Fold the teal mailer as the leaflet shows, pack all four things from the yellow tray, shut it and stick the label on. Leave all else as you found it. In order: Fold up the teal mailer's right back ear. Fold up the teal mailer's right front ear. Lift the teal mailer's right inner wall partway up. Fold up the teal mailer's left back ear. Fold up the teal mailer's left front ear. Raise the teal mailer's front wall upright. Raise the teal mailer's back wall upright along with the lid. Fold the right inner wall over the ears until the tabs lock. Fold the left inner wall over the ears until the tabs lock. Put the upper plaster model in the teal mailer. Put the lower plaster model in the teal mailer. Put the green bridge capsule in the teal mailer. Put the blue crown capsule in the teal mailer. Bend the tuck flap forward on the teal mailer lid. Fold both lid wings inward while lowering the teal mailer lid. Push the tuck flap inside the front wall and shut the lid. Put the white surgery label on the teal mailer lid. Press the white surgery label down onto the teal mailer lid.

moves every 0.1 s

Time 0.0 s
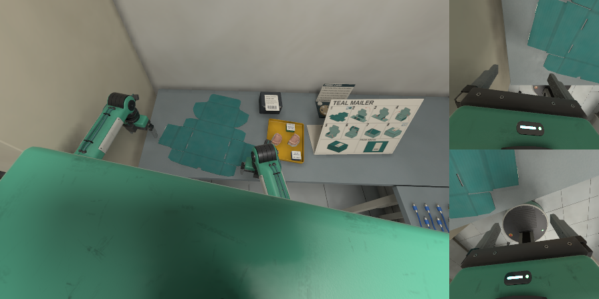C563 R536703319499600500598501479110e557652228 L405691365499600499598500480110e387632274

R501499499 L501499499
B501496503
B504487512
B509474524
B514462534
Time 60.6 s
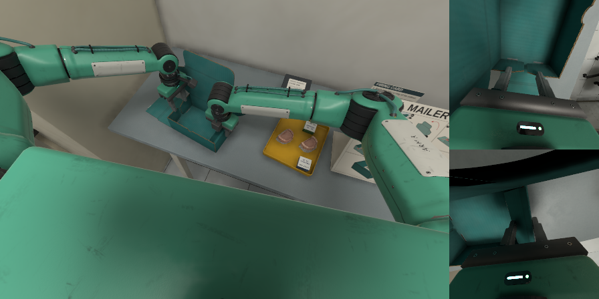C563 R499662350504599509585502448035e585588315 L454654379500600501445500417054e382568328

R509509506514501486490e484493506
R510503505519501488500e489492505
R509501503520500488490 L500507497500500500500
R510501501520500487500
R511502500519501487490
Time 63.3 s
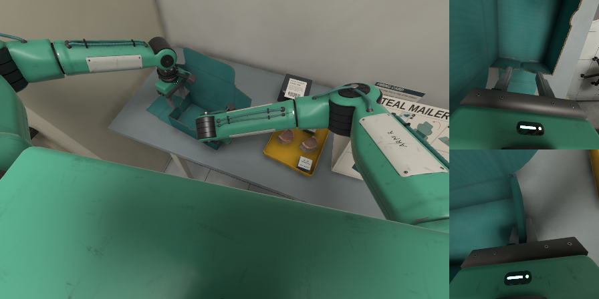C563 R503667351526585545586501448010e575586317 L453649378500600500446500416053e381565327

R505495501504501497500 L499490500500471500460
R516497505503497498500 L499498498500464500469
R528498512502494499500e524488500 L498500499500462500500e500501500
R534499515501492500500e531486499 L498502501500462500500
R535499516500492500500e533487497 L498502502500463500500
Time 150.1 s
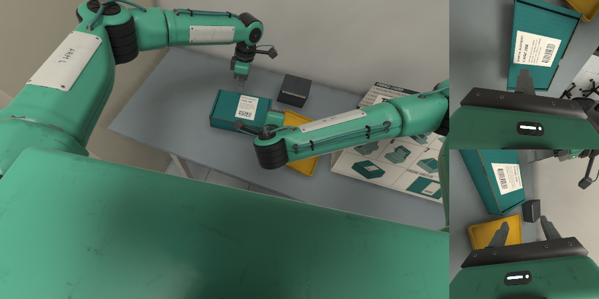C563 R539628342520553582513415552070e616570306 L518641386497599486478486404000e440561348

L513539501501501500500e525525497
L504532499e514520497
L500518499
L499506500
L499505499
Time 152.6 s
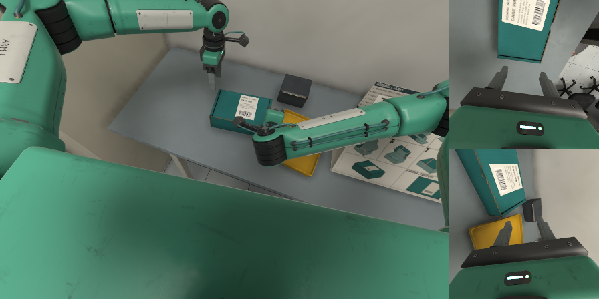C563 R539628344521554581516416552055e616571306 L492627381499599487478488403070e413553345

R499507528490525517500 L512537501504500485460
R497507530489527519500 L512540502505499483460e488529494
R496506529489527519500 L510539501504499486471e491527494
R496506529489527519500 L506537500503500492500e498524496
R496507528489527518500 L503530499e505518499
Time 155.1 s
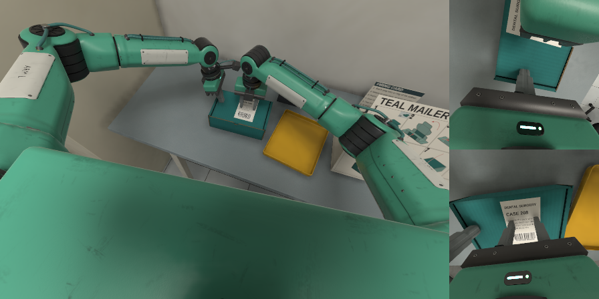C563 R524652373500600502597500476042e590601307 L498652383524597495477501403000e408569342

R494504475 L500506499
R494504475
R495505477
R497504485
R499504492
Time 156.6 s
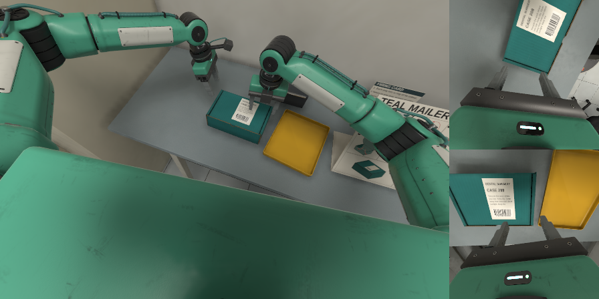C563 R536633354500600501597501476070e608597301 L490633384524597495477500403070e400560339

R535477481e539471490 L479475504
R532479481e533477488 L480477503
R520486488 L488485502
R507495495
hold
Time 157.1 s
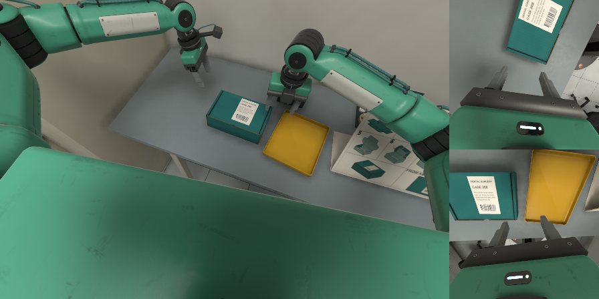C563 R546626349500600501597501476070e622588296 L483626386524597494477500403070e394557337

R500500500
hold
hold
hold
L500499499
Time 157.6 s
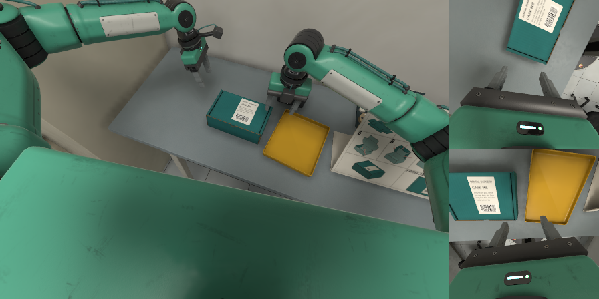C563 R546626348500600500597500476070e622588296 L483626386524597494477500403070e394557337

hold
hold
hold
hold
hold
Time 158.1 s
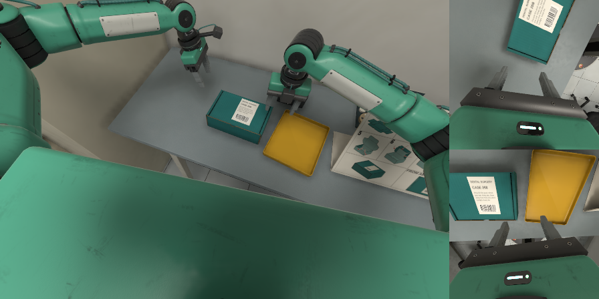C563 R546626348500600500597500476070e622588296 L483626386524597494477500403070e394557337

done
